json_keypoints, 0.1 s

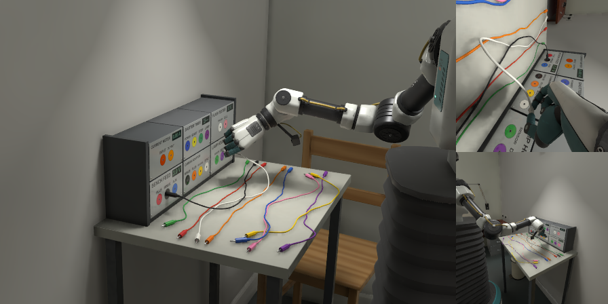R 564 -481 95, 70 -34 -62, 34 93 -13, 1, tips 18 35 106, 19 57 108, 7 45 63, -10 43 56, -22 42 51. Base. Camera 296 1158 621, 15 -94 -30, -99 -17 2
{"arm": {"points": [479.7, -440.2, 170.0, 560.1, -491.4, 96.3, 567.5, -471.6, 93.7], "thumb": [17.7, 34.6, 106.1], "index": [18.7, 56.8, 108.1], "middle": [6.6, 45.0, 62.6], "ring": [-9.9, 43.2, 55.9], "little": [-21.7, 41.5, 50.8]}, "base": [0.0, 0.0, 0.000]}

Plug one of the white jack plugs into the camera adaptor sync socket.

{"arm": {"points": [489.2, -419.1, 140.6, 571.5, -466.3, 66.4, 577.4, -447.4, 63.6], "thumb": [17.6, 38.6, 104.1], "index": [19.4, 51.7, 105.4], "middle": [6.6, 45.0, 63.6], "ring": [-10.0, 43.5, 55.5], "little": [-21.0, 40.7, 51.6]}, "base": [0.0, -0.2, 0.000]}
